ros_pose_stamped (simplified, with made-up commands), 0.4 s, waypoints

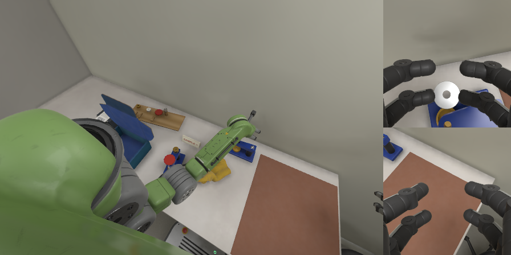R 492 -422 1162, 58 40 -71, 56 -83 0, 40, tips 18 -28 146, 18 28 147, -18 28 147, -18 -28 147. L 671 31 1012, 67 -13 -73, -20 -98 0, 23, tips 18 20 130, 18 -19 131, -18 -21 131, -18 21 131. Base. Head 31 52. Camera 98 36 1660, 53 31 -79, 51 -86 0
right_pose: {position: {x: 0.4923, y: -0.4223, z: 1.1617}, orientation: {x: -0.884, y: -0.273, z: -0.362, w: 0.112}}
right_gripper: {position: 0.0397}
right_thumb: {thumb_x: 0.0184, thumb_y: -0.0280, thumb_z: 0.1464}
right_index: {index_x: 0.0184, index_y: 0.0278, index_z: 0.1465}
right_middle: {middle_x: -0.0184, middle_y: 0.0278, middle_z: 0.1465}
right_ring: {ring_x: -0.0184, ring_y: -0.0277, ring_z: 0.1465}
left_pose: {position: {x: 0.6707, y: 0.0306, z: 1.0116}, orientation: {x: 0.925, y: -0.095, z: 0.366, w: 0.035}}
left_gripper: {position: 0.0231}
left_thumb: {thumb_x: 0.0184, thumb_y: 0.0196, thumb_z: 0.1304}
left_index: {index_x: 0.0184, index_y: -0.0195, index_z: 0.1307}
left_middle: {middle_x: -0.0184, middle_y: -0.0209, middle_z: 0.1309}
left_ring: {ring_x: -0.0184, ring_y: 0.0208, ring_z: 0.1308}
base: {forward: 0.0000, left: 0.0000, turn_left: 0.000}
head: {pan: 0.534, tilt: 0.912}

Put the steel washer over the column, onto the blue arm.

right_pose: {position: {x: 0.4922, y: -0.4215, z: 1.1620}, orientation: {x: -0.884, y: -0.274, z: -0.362, w: 0.111}}
right_gripper: {position: 0.0394}
right_thumb: {thumb_x: 0.0184, thumb_y: -0.0291, thumb_z: 0.1470}
right_index: {index_x: 0.0184, index_y: 0.0280, index_z: 0.1460}
right_middle: {middle_x: -0.0184, middle_y: 0.0280, middle_z: 0.1460}
right_ring: {ring_x: -0.0184, ring_y: -0.0281, ring_z: 0.1459}
left_pose: {position: {x: 0.6759, y: -0.0058, z: 0.9936}, orientation: {x: 0.921, y: -0.129, z: 0.364, w: 0.050}}
left_gripper: {position: 0.0227}
left_thumb: {thumb_x: 0.0184, thumb_y: 0.0195, thumb_z: 0.1304}
left_index: {index_x: 0.0184, index_y: -0.0193, index_z: 0.1301}
left_middle: {middle_x: -0.0184, middle_y: -0.0109, middle_z: 0.1259}
left_ring: {ring_x: -0.0184, ring_y: 0.0108, ring_z: 0.1268}
base: {forward: 0.0004, left: 0.0003, turn_left: 0.001}
